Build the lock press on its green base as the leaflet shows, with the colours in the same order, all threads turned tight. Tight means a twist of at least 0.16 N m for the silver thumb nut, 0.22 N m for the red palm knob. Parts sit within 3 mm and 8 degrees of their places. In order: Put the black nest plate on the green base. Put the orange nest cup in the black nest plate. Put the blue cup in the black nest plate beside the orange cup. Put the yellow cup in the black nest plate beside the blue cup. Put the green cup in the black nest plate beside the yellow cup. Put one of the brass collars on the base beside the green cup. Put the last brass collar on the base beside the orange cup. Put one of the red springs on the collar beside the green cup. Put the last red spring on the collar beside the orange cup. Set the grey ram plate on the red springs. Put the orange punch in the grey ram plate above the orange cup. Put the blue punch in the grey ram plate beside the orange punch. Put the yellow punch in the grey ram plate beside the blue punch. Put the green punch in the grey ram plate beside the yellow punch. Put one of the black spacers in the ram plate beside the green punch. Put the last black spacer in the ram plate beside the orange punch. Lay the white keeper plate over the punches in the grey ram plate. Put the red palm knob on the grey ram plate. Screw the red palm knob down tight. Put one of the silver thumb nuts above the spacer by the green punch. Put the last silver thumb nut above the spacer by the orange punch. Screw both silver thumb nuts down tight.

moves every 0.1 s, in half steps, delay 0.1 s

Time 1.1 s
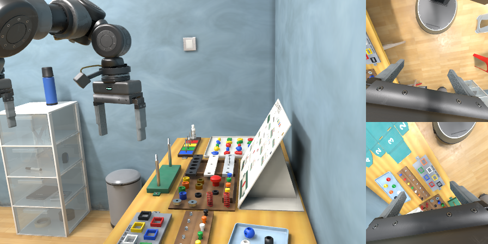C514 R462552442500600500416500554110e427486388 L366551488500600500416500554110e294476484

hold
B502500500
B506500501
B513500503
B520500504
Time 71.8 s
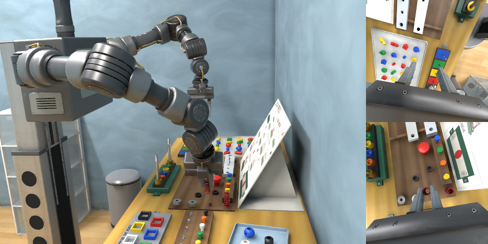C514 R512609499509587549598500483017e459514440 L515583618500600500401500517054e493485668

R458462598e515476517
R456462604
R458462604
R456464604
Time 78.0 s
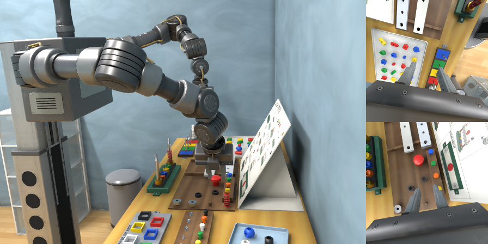C514 R522606500509587549598500482031e464512447 L515583618500600500401500517054e493485668

R522512463
R509506485
R502502494
hold
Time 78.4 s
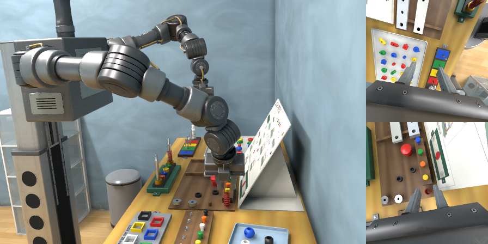C514 R527610491509587549598500482031e466515448 L515583619500600500401500517054e493485668

hold
R500508500
R500518500
R498532502
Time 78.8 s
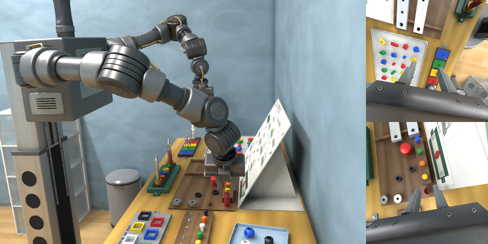C514 R527611491509587549598500482031e466515448 L515583619500600500401500517054e493485668

R498538500
R498534500
R500524500
R500512500
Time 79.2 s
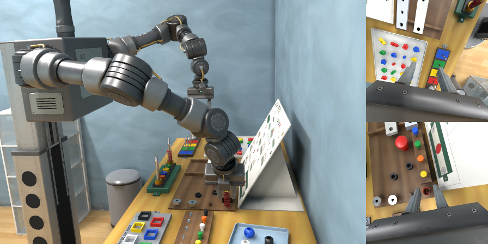C514 R527618491509587549598500482031e466520450 L515583619500600500401500517054e493485668

hold
hold
R500500500500500500469
hold
hold
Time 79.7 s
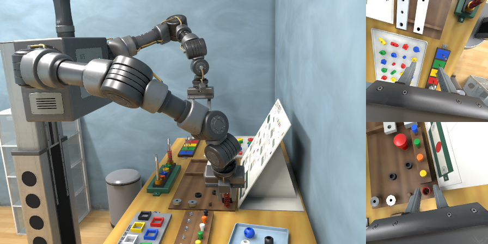C514 R527619491509587549598500482027e467521450 L515583619500600500401500517054e493485668

hold
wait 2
R498488500
R498474500
R498462502
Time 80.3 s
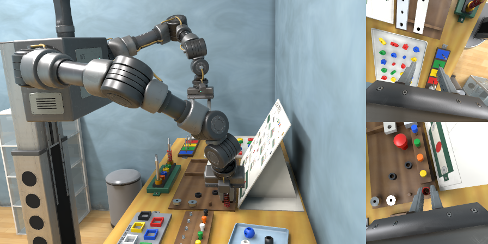C514 R527618491509587549598500482017e466521450 L515583619500600500401500517054e493485668

R494460506
R477460517
R454460529
R435458542502498500500
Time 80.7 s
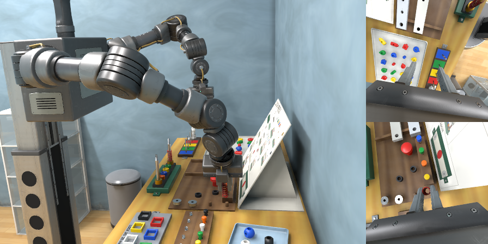C514 R525610493509587549598500482017e464515447 L515583619500600500401500517054e493485668

R423456552
R417456555
R416454557
R416454557e481466485
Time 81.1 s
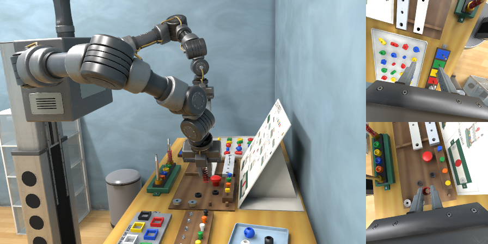C514 R510601503509587549598500483017e458508439 L515583618500600500401500517054e493485668

R416454557
R419454555
R417456555
R419456555
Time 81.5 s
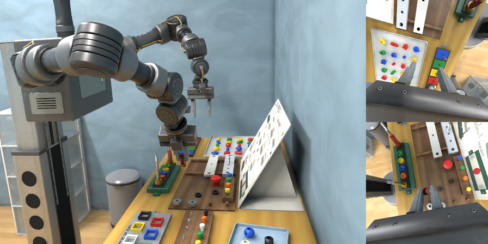C514 R493592515509587549598500483017e454502436 L515583619500600500401500517054e493485668

R423458554
R433466546e509472517
R448480535
R469498522
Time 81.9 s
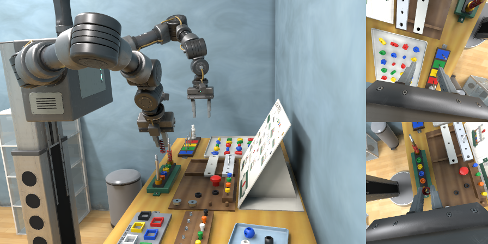C514 R477583526509587549598500483017e454497437 L515583619500600500401500517054e493485668

R485512511
R496512504
R498504500
hold
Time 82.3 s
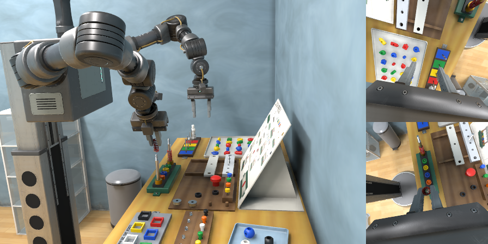C514 R473584529509586549599500483017e456497439 L515583619500600500401500517054e493485668

hold
R500510500
R500520500
R502530500
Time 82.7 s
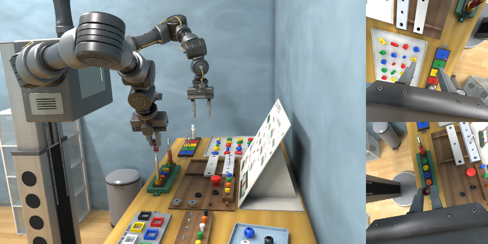C514 R472585529509587549599500483017e456498439 L515583619500600500401500517054e493485668

R502536500
R498552500
R498566500
R502576500e512560507
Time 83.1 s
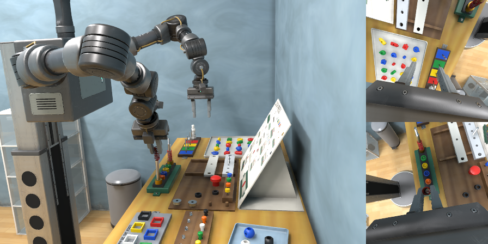C514 R472593529508587549599500483017e458505439 L515583619500600500401500517054e493485668

R502576500e510556509 Le500498500
R502558500
R500534502
R500514502
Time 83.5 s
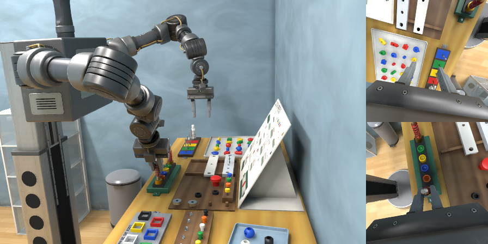C514 R472608529508586550599500483017e459516440 L515583618500600500401500517054e493485668

hold
R502500500
hold
R500500500500502500511
hold
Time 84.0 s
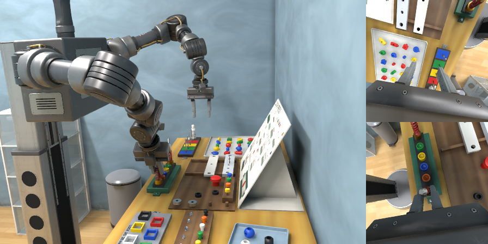C514 R472609529508587549599500483017e459518441 L515583619500600500401500517054e493485668

hold
hold
R500496500 L500500498
R500486500 L505504490
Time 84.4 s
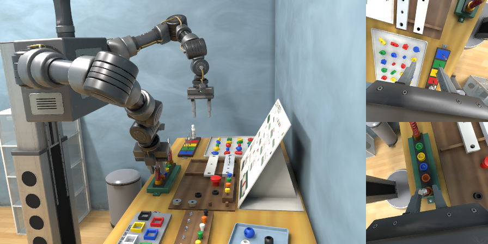C514 R472610529509587549598500482028e459518441 L515583619500600500401500517054e493485668

R500470500 L509512477
R500444500 L521522455
R502422496498498500500 L530532434
R505414482494498500500 L537540418
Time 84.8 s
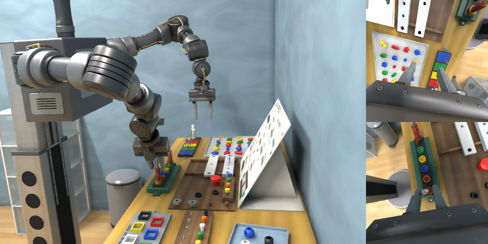C514 R472603529509587549598500482028e459513440 L518585614500600500401500517054e496486663

R510424465490500501503e482414493 L539542410
R520448437482500503500 L542544408
R529474416474500504505 L542544408
R544490402470500506500 L544546406
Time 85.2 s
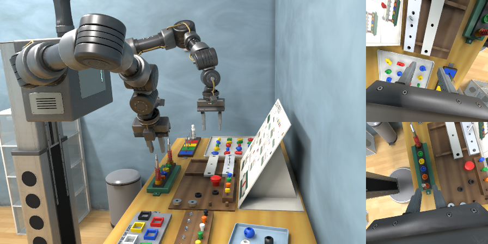C514 R475588522508590543598499483031e455497438 L526594596499600500401499517054e503494644

R556496401468500506500 L544544408
R566498408466500506500e514460529 L539540414500502498500
R573498412466500506504 L535536424
R575496424468500506500e532486542 L525526445
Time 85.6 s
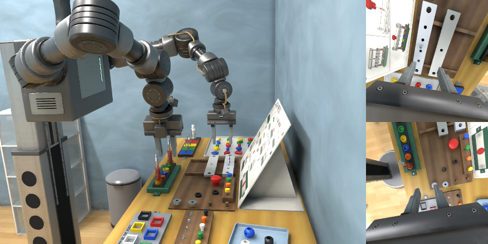C514 R485586501504597522598500483033e454488440 L534603577499600500402499517054e504504622

R568498438472500504500e532500538 L516516469
R551498455478500503500 L509506485
R532500474486500501500
R515500489
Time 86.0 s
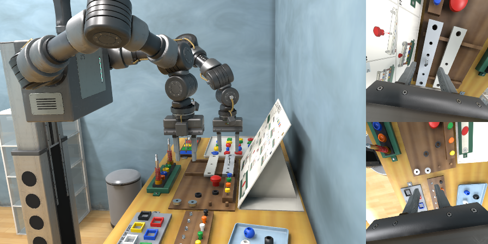C514 R499585488500600503598500482037e460486448 L538607568500600501402500518054e503509611

hold
L500500500
hold
L500502500
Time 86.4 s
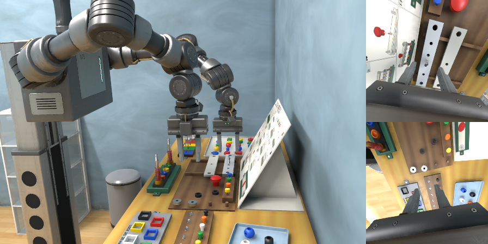C514 R501585486500600500598500482037e461486449 L538607568500600500402500518054e503509611

L500514500
L500530500
L500548500
L500556500
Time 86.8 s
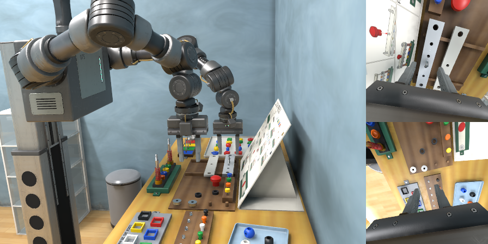C514 R501585486500600500598500482037e461486449 L538610568500600500402500518054e503511610

L498552500e496550496
L500538502e498538496
L500520502
L500506500
